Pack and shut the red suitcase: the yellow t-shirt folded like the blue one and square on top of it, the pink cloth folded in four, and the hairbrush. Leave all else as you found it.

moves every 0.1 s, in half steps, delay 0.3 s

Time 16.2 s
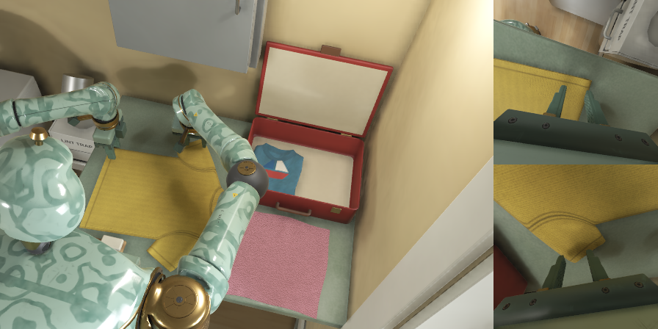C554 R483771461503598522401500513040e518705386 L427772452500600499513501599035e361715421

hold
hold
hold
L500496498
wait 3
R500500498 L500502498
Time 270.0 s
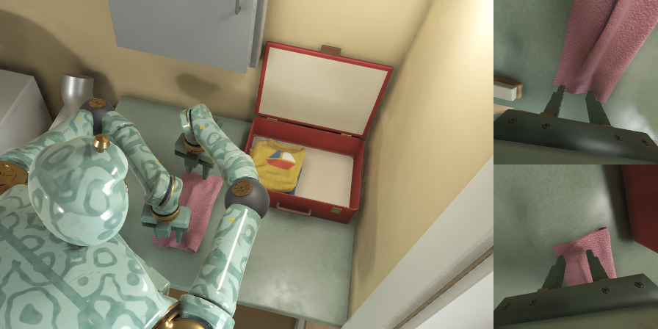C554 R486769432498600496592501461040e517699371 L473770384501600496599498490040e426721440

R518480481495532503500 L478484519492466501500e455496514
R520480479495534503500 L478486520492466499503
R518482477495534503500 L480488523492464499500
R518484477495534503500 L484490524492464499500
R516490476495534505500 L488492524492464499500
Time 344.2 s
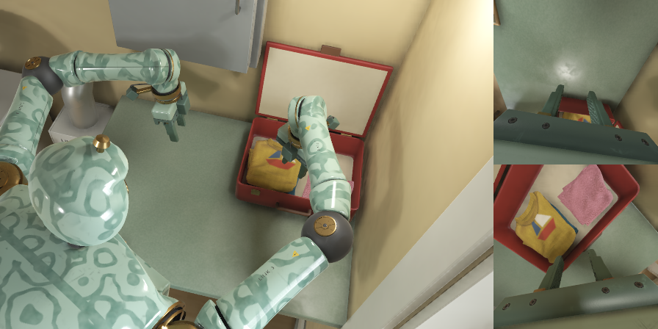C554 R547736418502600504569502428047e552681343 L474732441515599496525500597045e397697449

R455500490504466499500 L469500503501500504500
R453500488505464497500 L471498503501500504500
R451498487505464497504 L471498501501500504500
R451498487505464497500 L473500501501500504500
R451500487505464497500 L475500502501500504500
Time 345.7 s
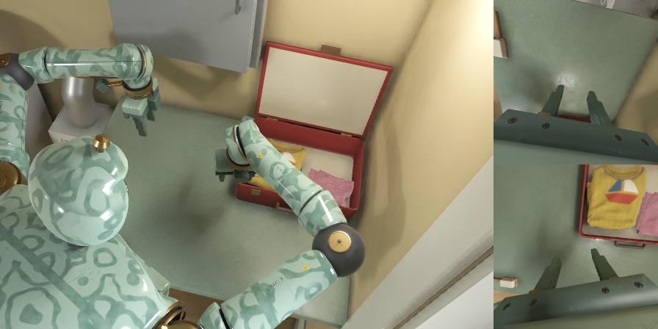C554 R510737409494597524599503514057e556681337 L455732444506600499525500597045e382694447

R450510483511472506500
R450514483511472506500
R452514483511472506500
R452512483511472506500
R453512481511472506500e502516500
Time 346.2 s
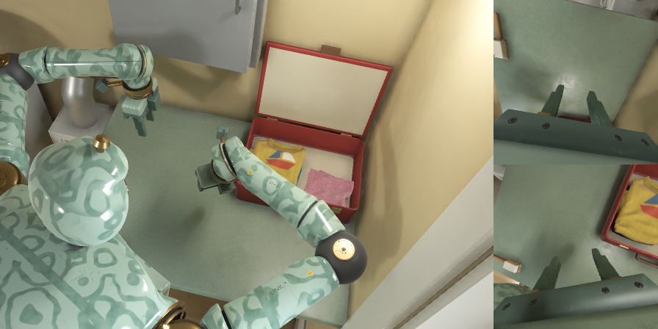C554 R497739405482593532592504540060e558686336 L455732444505600499525500597045e382694447

R453514481511472506503 Le502508500
R454514482511474506500
R454514482511474506500
R457514480511474506500
R459512480509476506500
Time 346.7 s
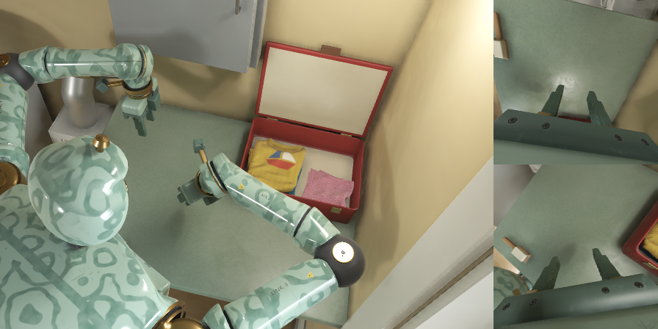C554 R484743401468588535578503562063e559691336 L455732444505600499525500597045e382695447

R459512480507478505500
R459514480505480507500
R461514481505482509500
R461514481503484509500
R463514481503484507500
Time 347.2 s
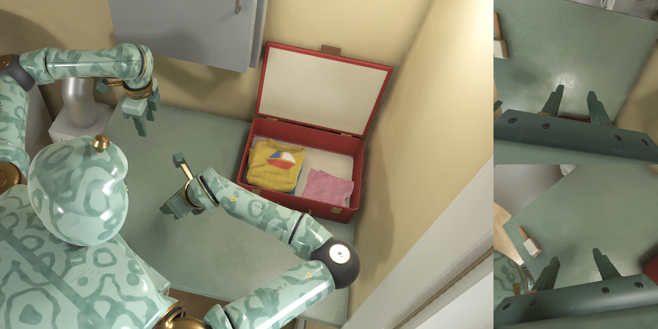C554 R473746396456583535562500578063e558697338 L455732444505600499525500597045e382695447

R463516481503486507503
R465516482503486507500
R467516480503486507500
R467516480503486507500
R469516480503488507500
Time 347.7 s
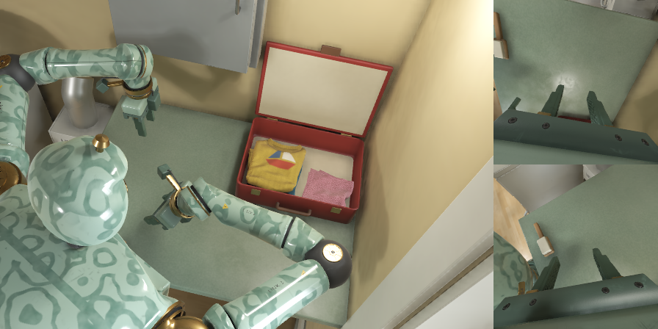C554 R463750392446578530550501587066e557704340 L455733444505600499525500597045e382695447

R471514483503488507500
R471514483503488505500
R472514485501488504500
R475514483501490504500
R476512486503490505500
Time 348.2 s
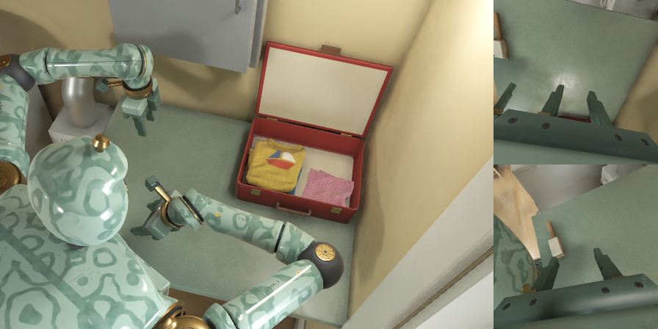C554 R454754387438574525539501592066e554710342 L455733444505600499525500597045e382695447

R478510486503490505500
R480510486501492504500
R480510486501492504500e493508507
R482510489502492502500
R484510489502494502500
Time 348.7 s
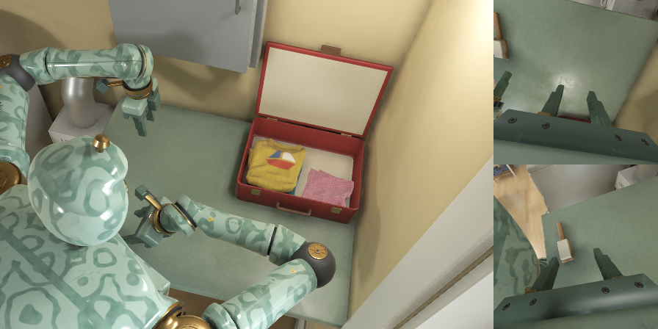C554 R448758383433571521529500596066e552715344 L455733444505600499525500597045e382695447

R486508489502494502500
R488506490500494502500
hold
hold
hold
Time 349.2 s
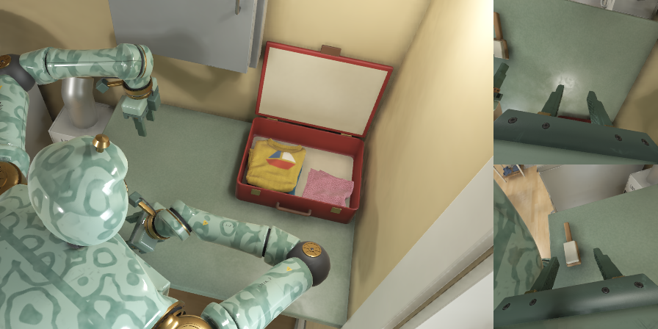C554 R443761380429569517523500597066e550718346 L455733444505600499525500597045e382695447

R498506498
R498512498
R496516497
R494520497
R492524497502498500500
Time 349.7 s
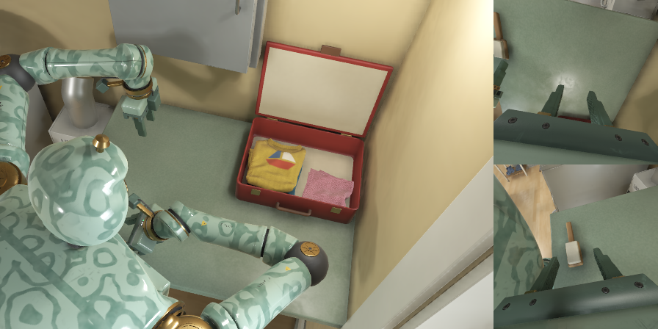C554 R442762380429569516522500598066e549718346 L455733444505600499525500597045e382695447

R491526496502498500497
R488524498500498500500
R484522497
R482522499
R482518499500500500496
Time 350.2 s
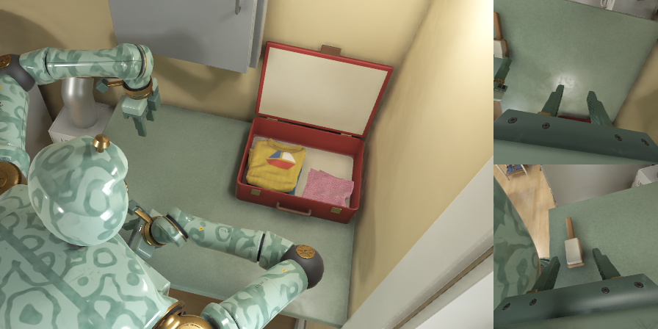C554 R440768379429568515521500598063e548722346 L455733444505600499525500597045e382695447

R480514500
R478514500
R478510500
R478508500500500500497
R482506501
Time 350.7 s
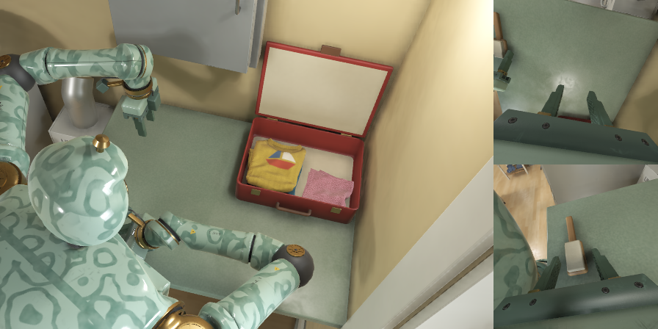C554 R435773379428568515520500598059e544727348 L455733444505600499525500597045e382695447

R486504501
hold
R490504500502500500495
R492504501
R494504501502500500495 L498498500
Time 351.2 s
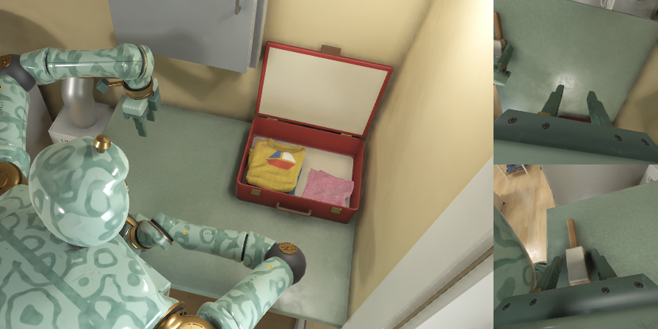C554 R431774379428568514520501598056e540729350 L455732444505600499525500597045e382695447

hold
R495504503500502500495
hold
R495504503502500500495
hold
